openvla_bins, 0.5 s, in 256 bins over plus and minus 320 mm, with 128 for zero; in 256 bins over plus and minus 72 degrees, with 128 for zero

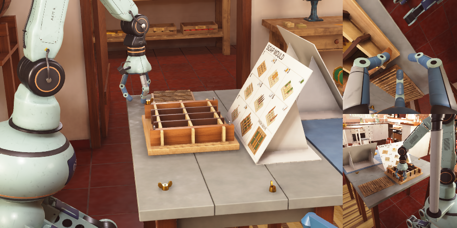R -113 -59 1890, 3 95 32, -48 -26 84, 46, tips 0 -34 148, 25 15 147, -25 15 146. Base. Camera 622, -3 -95 -31

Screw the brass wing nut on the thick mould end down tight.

140 126 134 128 128 128 74 128 129 128 128 128 128 128 128 128 128 128 128
